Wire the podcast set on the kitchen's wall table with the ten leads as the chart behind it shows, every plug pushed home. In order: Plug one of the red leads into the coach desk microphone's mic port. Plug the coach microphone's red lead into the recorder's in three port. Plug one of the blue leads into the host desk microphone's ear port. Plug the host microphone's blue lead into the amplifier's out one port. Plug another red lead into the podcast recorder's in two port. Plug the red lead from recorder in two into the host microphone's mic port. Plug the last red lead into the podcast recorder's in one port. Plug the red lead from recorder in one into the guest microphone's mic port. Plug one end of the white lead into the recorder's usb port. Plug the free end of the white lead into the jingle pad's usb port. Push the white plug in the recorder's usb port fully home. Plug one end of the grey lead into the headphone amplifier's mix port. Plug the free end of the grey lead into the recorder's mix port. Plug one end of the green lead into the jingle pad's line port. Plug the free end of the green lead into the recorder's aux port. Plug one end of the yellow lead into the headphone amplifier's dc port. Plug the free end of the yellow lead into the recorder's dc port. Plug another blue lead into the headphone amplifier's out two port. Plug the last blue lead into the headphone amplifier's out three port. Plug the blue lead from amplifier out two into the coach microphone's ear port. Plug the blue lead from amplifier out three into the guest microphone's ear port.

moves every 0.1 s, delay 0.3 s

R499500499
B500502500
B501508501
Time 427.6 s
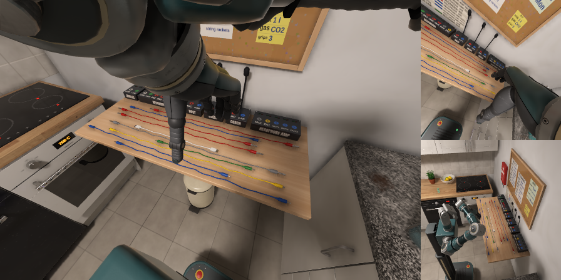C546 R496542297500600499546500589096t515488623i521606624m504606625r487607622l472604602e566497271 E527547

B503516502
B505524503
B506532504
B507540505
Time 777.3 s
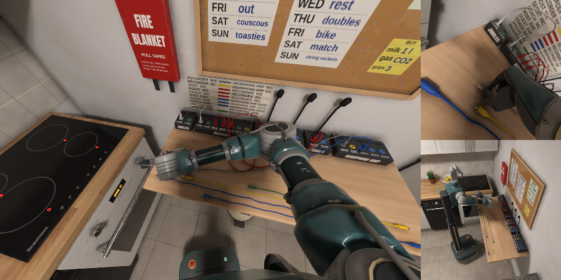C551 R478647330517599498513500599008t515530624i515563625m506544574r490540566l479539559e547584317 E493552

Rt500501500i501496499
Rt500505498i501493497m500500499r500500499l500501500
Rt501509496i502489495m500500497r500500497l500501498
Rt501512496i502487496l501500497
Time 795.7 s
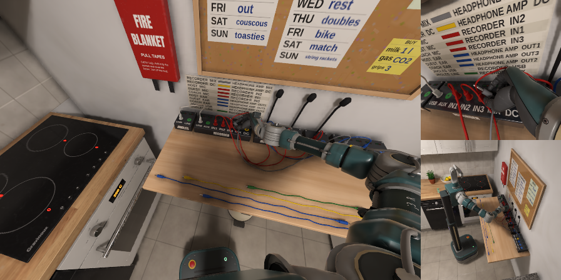C551 R533636384429564530535494594008t515530624i516562625m506543574r490540567l479539560e605578286 E493552

Rt500498500i501495500
Rt500502500i500497499
R499499499t500508498i501492497m500500498r500501498l500500498
R500498499t501514496i502488495m500500497r500500497l501500497
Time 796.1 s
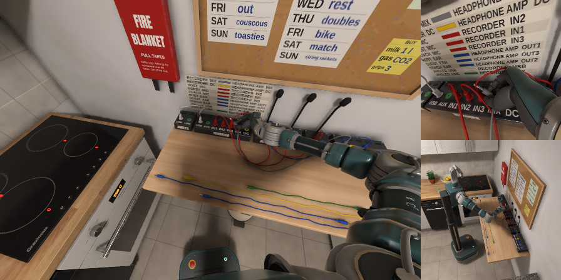C551 R533636384429564530535494594004t515532624i516558626m506543574r490540567l479539560e605578286 E493552

R501497499500500499500t501514496i502488496r500500497
R504496499499500498500m500500497r500500497l501501497
R505496498499500497500m500500497r500500497
R506494498498500496500m500500497r500500497l500500498
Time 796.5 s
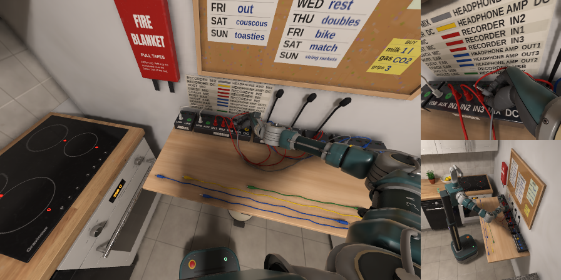C551 R533636384429564530535494594003t515532624i516556625m506544572r490540564l479539558e606577286 E493552

R506494497497501493500m500500497r500500497l500500498
R507492498496501489500
R507493497494501486500m500500497r500501497l500501498
R507492496492501484500e497468513
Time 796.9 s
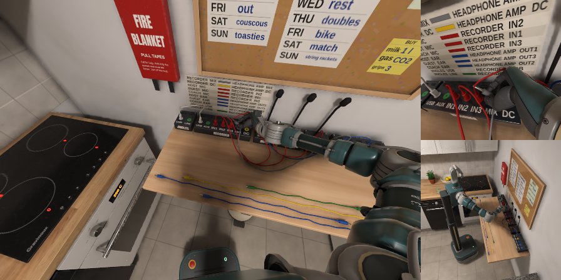C551 R536634384432568529535495594002t514533624i516556625m507544569r490540561l479540555e607572287 E493552

R506493495491502482500m500500497r500501498l500501498
R502492493491502482500
R499493489491501482500m500501498r499501498
R496494485491501481500
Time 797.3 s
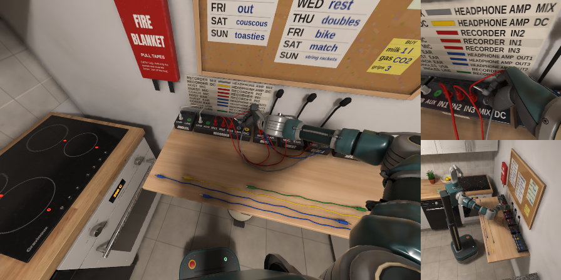C551 R539633383445580524536496593002t514533624i516556625m507544566r490541558l479541553e606564290 E493552

R493496483492501481500
R491497483492502482500m500500499r500502499l500501499
R492498484492502484500
R494498487494501488500
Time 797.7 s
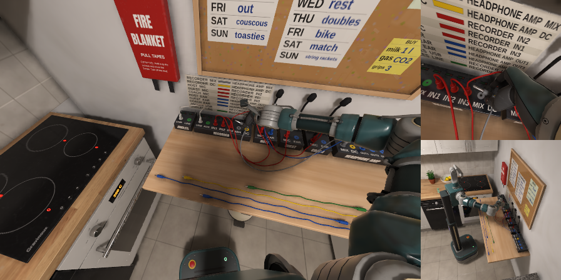C551 R541631378470594514537499593003t514533624i516556625m507545564r490541556l478541551e602556296 E493552

R496499490496500492500
R497499494498500495500
hold
hold
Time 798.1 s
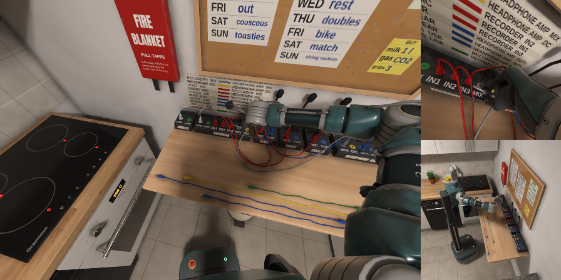C551 R539630372489599505539499592003t514533624i516556625m507545563r490543556l478542551e598553300 E493552

hold
hold
hold
R499500499
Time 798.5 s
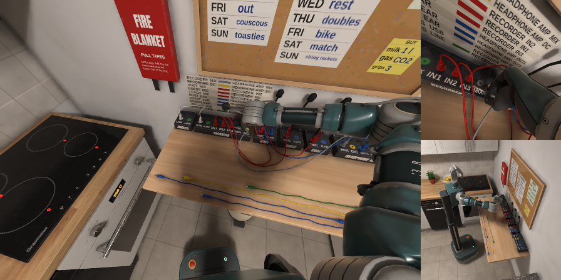C551 R539630371492600504539499592003t514533624i516556625m507545563r490543556l478542551e597553301 E493552

Re499498501
R499500499
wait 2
R499499499
hold
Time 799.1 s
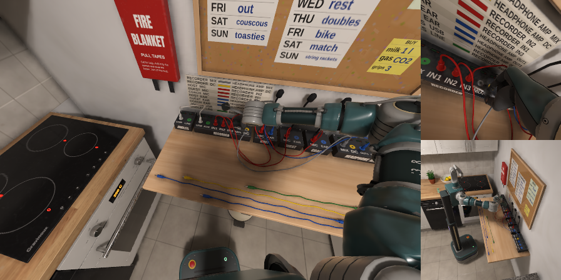C551 R539631371492600504539500592003t514533624i516556625m507545563r490543556l478542551e597553302 E493552

R499498499
R499497499
R499495499501501500500
R500494498502502500500
R501497498504504498500
R503502497506507497500
R504508497508509496500t502512497i502489496
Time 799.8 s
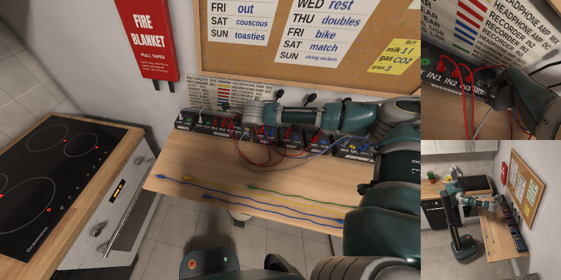C551 R539630371492600504539499592003t514533624i516556625m507545563r490543556l478542551e597552301 E493552

R506511497508509496500
R504511498506506497500
R502508498503503498500
hold
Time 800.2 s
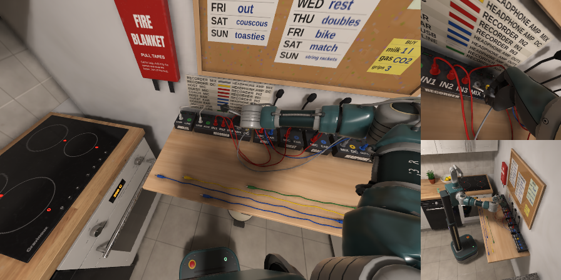C551 R541631371497599512547491588003t514533624i516556625m507545563r490543556l478542551e596554302 E493552

hold
R499500499
hold
hold
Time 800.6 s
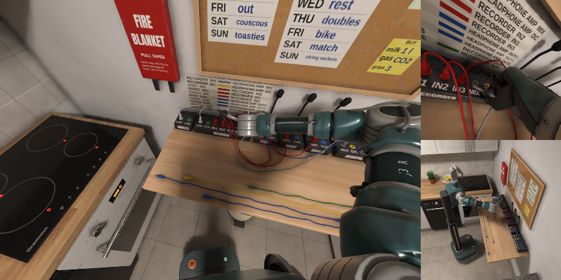C551 R542634371501598518552484584003t515533624i516556625m507545563r490543556l478542551e595557303 E493552

hold
R500503497t501509497i501492497
R501508496t501507498i501493498e500501500
R502510496t501506498i500495498m500500501r500500501l501499501
R501508498t501505499m500500502r500499502l501499502
